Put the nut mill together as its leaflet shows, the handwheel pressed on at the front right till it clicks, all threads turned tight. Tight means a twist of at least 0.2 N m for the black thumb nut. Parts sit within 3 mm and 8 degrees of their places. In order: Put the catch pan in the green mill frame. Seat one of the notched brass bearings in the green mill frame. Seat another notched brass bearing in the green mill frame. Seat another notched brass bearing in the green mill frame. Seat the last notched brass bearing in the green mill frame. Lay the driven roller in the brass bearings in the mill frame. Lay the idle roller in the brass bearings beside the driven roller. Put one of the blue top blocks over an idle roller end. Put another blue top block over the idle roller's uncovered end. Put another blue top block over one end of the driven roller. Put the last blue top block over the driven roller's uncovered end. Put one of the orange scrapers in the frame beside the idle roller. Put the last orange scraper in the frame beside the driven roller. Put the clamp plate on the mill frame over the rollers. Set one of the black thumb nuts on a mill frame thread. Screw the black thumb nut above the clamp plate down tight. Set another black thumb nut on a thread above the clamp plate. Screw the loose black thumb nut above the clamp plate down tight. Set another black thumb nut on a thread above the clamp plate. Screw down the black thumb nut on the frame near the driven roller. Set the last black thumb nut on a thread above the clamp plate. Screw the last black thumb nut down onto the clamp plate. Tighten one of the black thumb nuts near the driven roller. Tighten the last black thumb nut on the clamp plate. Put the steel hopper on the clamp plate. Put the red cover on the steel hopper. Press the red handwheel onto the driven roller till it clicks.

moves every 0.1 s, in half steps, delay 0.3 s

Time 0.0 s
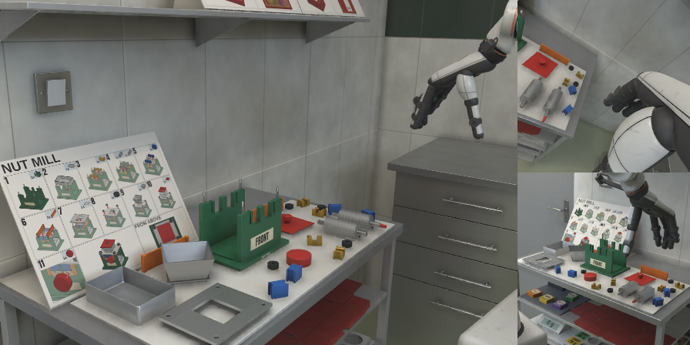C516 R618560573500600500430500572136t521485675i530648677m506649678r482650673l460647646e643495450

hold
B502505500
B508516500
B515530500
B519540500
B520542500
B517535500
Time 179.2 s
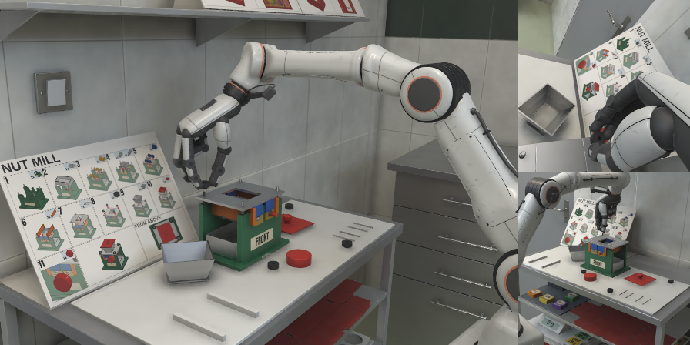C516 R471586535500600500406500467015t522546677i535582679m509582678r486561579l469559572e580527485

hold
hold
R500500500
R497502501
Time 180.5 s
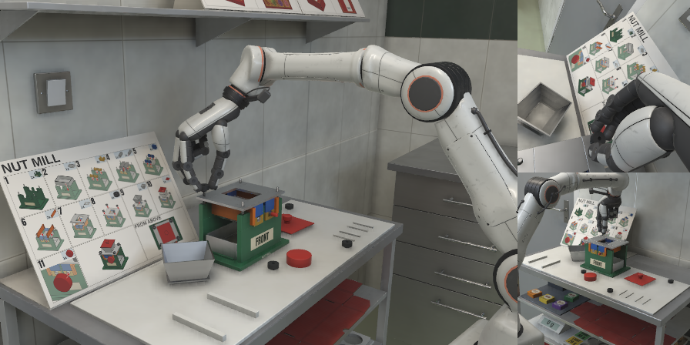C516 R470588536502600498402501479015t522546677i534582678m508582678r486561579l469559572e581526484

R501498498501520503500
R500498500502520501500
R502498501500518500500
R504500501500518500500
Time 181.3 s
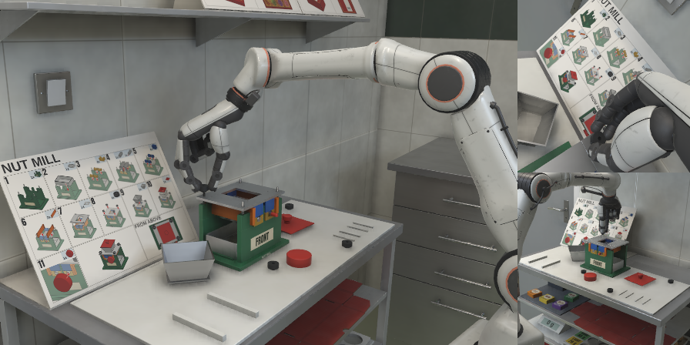C516 R470588536501600498400501509015t522546678i534581678m508582678r486561579l469559572e587521478

R503500499500504500500
hold
hold
R503496499
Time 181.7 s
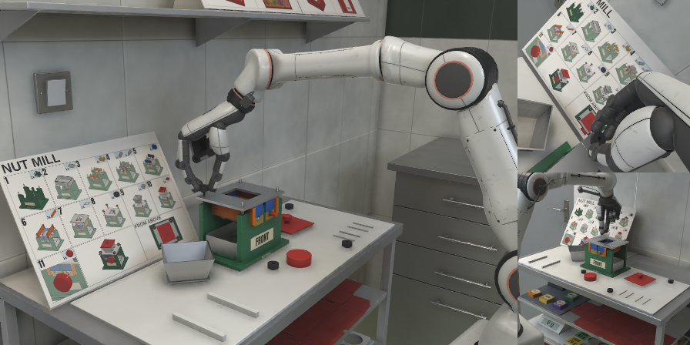C516 R470588536500600498402501518015t522546678i534581678m508582678r486561579l469559572e588520476

R503492499
R502488501
R502486501
hold
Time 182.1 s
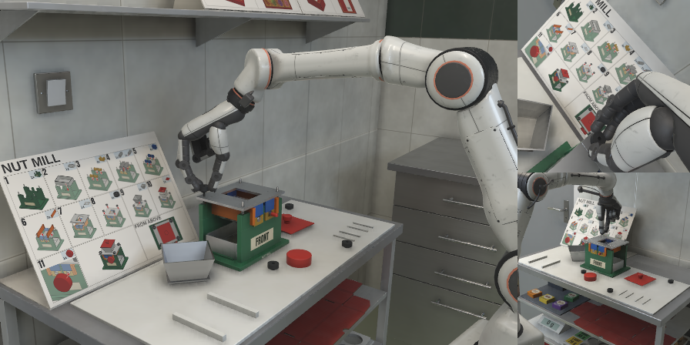C516 R470588536501600498402501518015t522546678i534581678m508582678r486561579l469559572e588520476

R503496499
hold
hold
hold
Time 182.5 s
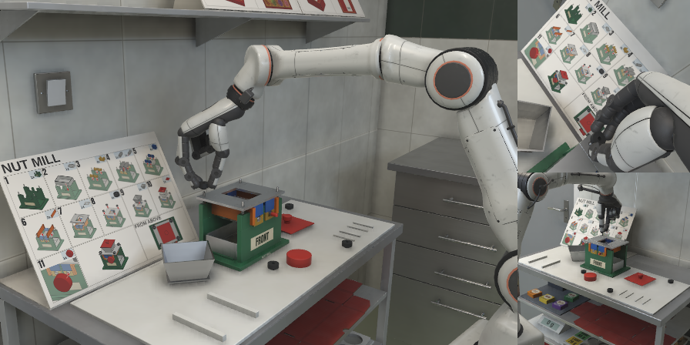C516 R470586536501600498402501518015t522546678i534581678m508582678r486561579l469559572e588520476

hold
R504496499
hold
R503498499
hold
R503498499
R503498499500498500500
R503498499500492500500
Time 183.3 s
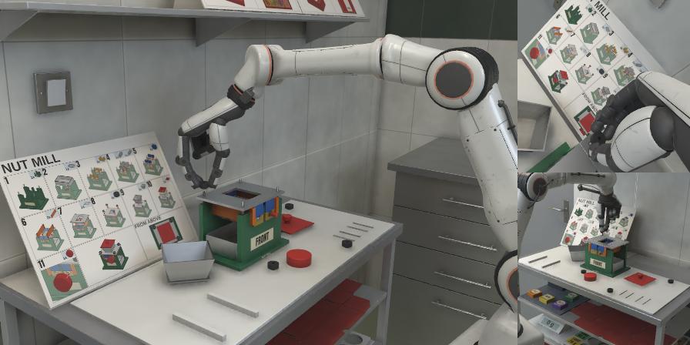C516 R470586536501600498402501518015t522546678i534581678m508582678r486561579l469559572e588520476

R502498501500486500500
R504498501500482500500
R504500499500482500500
R503500499500482500500
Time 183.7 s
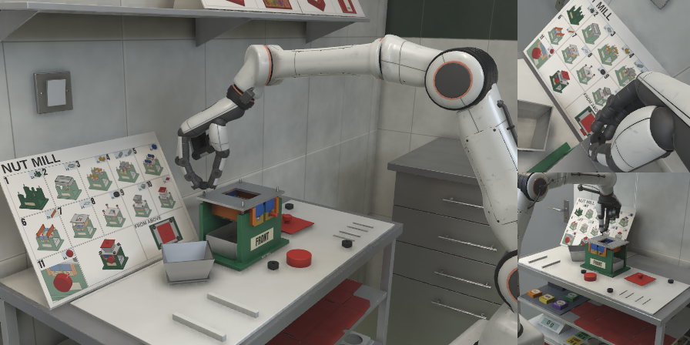C516 R470586536501600498401501514015t522546678i534581678m508582678r486561579l469559572e587521477

R503500499498482499500
R503500499498482499500
R503500499500482500500
R502500501500482500500
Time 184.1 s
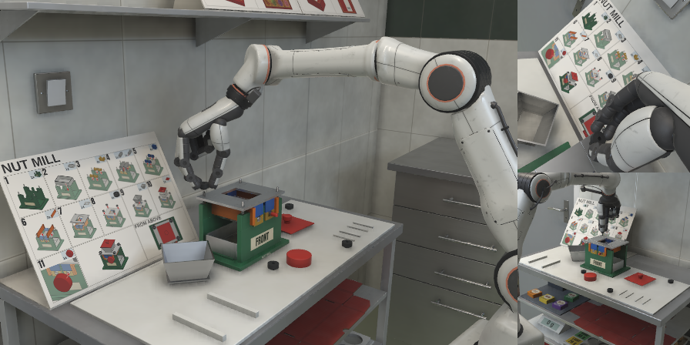C516 R470587536501600499400501500015t522546678i534581678m508582678r486561579l469559572e585523480

R504500501498484499500i498492497m501496498
R504502501498494499500
R504504501500508500500
R504500499500514500500
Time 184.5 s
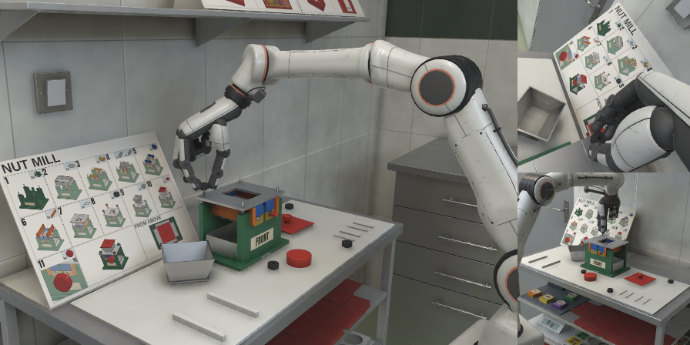C516 R470587536502600499401501486015t522546678i534581678m508582678r486561579l469559572e582525482

R504500499500514500500
R503500499500512500500
R503500497500512500500
R501498498500514500500
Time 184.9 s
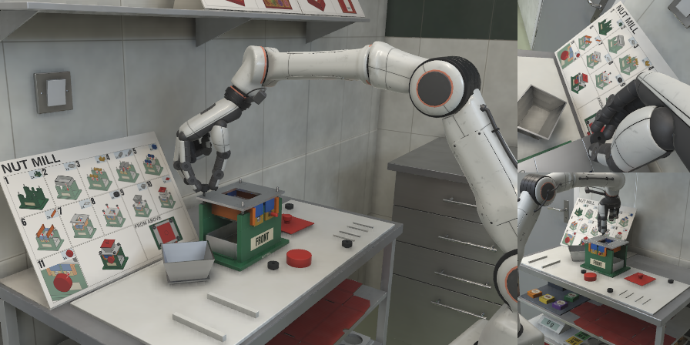C516 R471588536502600498400502491015t522546678i534582678m510582678r486561579l469559572e584524481

R501498498500514500500
R500500500502512501500
R502500501502512501500
R502500501500514500500
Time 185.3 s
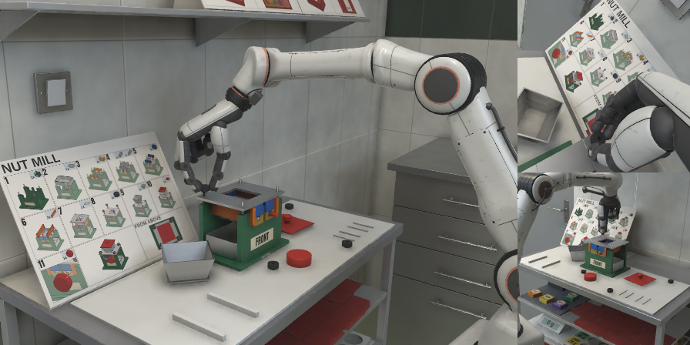C516 R470588536502600497400502501015t522546678i534582678m510582678r486561579l469559572e585522479

R504498501500514500500
R504498499502512501500
R504500499502512501500
R503500499
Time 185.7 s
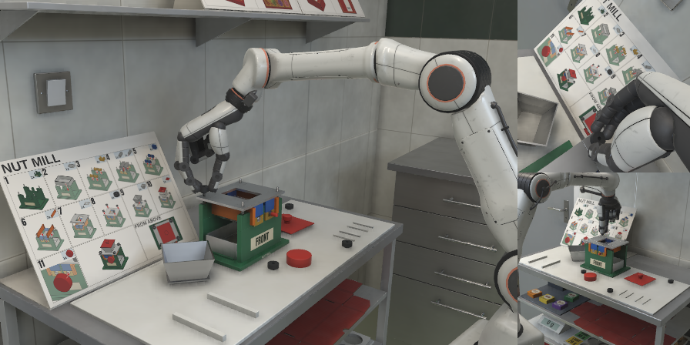C516 R470589536502600497401502511015t522546678i534581678m510582678r486561579l469559572e586521477

hold
hold
hold
R503500499
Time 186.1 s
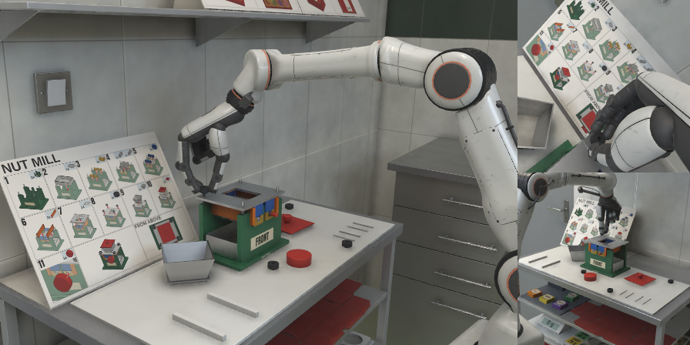C516 R470589536502600498402502518015t522546678i534581678m510582678r486561579l469559572e587520476

R503502499
R503506499
R504506501
hold
R503500499m499497499
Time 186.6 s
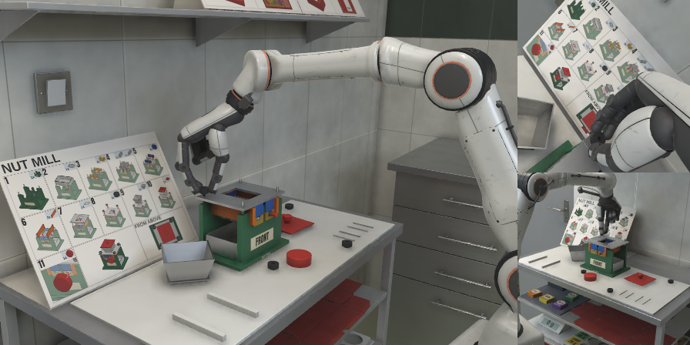C516 R470590536502600498402502518015t522546678i534581678m510582678r486561579l469559572e587520476

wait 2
Rt501507499i499496499m500498500
Rt501500500i501500500m501500500
Rt500499500i500501500m501501500
Rt500498500i500502500m500502500
Rt500498500i499502500m500503500
Rt500498500i500503500m500503500
Rt500494499i500510500m500509500r500498505l501498504
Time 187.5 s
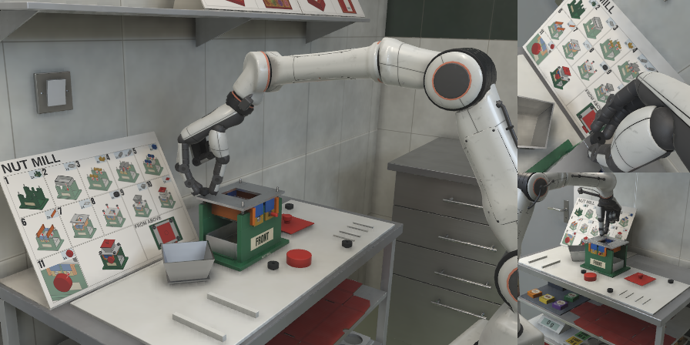C516 R470590536502600498402502518018t521543678i535583678m509583678r486561579l469559572e587520476

Rt500497499i500508500l500498504
Rr500497510l501497508
Ri499501500m500501500r500499506l500499505
R504496499499500502500t500501500r500500505
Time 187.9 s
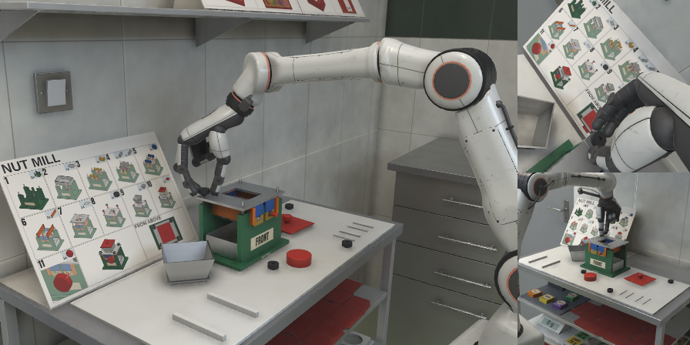C516 R470590536502600498402502518031t521539677i534591678m509591678r486559583l469558575e587520476

R504496499501502504500r500500503l500500502
R507496498504502506500r500500503l501500502
R507496498504500506500l501500502
R505496498502500505500r500499502l501500502
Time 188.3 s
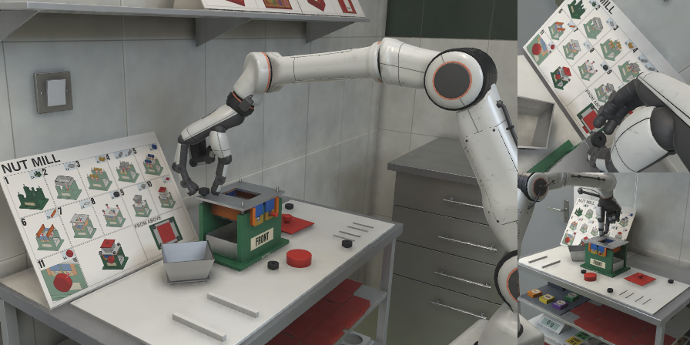C516 R471590536500600498402501518032t521540677i533592678m509593678r486558590l469556580e588520476

Rr500499502l500500502
hold
Rl500499502
Rl501499501
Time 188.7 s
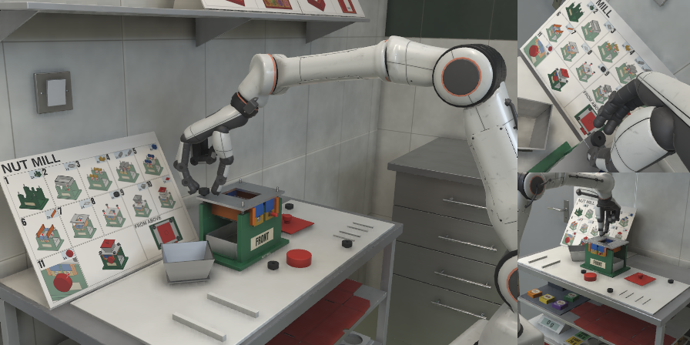C516 R471590536497600500402497519031t521540677i533592678m509592678r486557593l469556583e590519474

R495498496
R483498488501500503500
R485498476
R501496462
R519496471t501502499
R536498496
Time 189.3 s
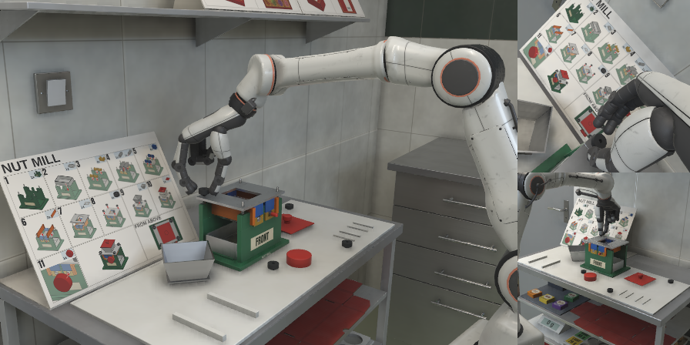C516 R469590534497600500402497519033t521538677i533592678m509592678r486557594l470555585e590519473

R537500528
R527498554
R512500566
R495500556m499493498
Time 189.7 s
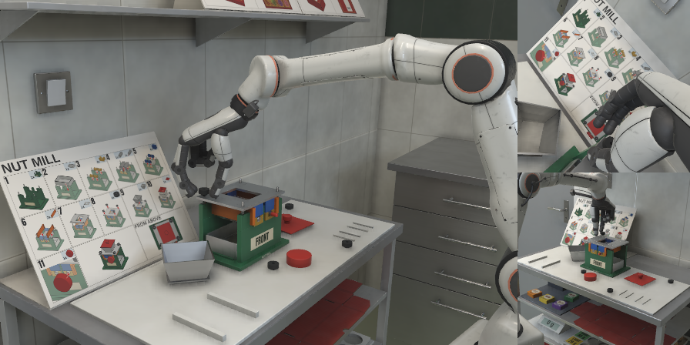C516 R472590530496600501402496519032t522540676i533592678m510596679r486557594l470555585e594516471

R479502529501500498500i499495499m499498500
R468500495m499500500
R469496468m500501500
R479496452
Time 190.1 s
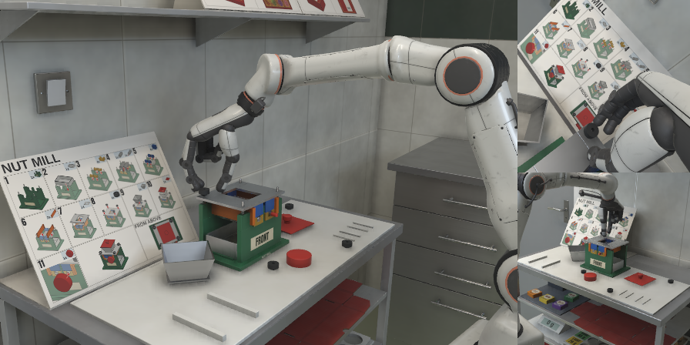C516 R473590542496600500402496518031t522540676i534593678m509592678r486557594l470555585e589520477

R496496445i500501500
R512498445t506507500
R525498466t505508499
R537498497t501502500
